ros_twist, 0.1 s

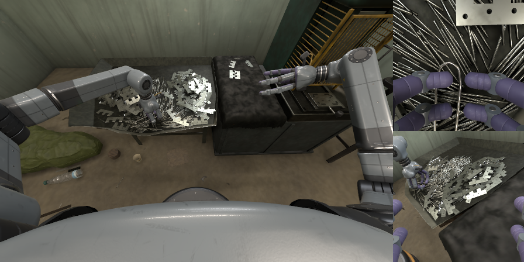R 653 -346 247, 37 82 -44, 82 -51 -27, 151, tips 22 -87 176, 22 87 176, -22 87 176, -22 -87 176. L 648 243 16, 6 5 -100, -82 -56 -8, 13, tips 22 16 156, 22 -16 156, -22 -17 156, -22 16 156. Camera 121 -2 636, 56 -2 -83, -3 -100 0

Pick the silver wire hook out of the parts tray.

right_twist: {linear: {x: 0.000, y: 0.000, z: 0.000}, angular: {x: 0.00, y: 0.00, z: 0.00}}
right_gripper: {position: 0.151}
right_thumb: {thumb_x: 0.000, thumb_y: 0.000, thumb_z: 0.000}
right_index: {index_x: 0.000, index_y: 0.000, index_z: 0.000}
right_middle: {middle_x: 0.000, middle_y: 0.000, middle_z: 0.000}
right_ring: {ring_x: 0.000, ring_y: 0.000, ring_z: 0.000}
left_twist: {linear: {x: 0.000, y: -0.004, z: -0.025}, angular: {x: 0.00, y: -0.05, z: -0.02}}
left_gripper: {position: 0.013}
left_thumb: {thumb_x: 0.000, thumb_y: 0.000, thumb_z: 0.000}
left_index: {index_x: 0.000, index_y: 0.000, index_z: 0.000}
left_middle: {middle_x: 0.000, middle_y: 0.000, middle_z: 0.000}
left_ring: {ring_x: 0.000, ring_y: 0.000, ring_z: 0.000}
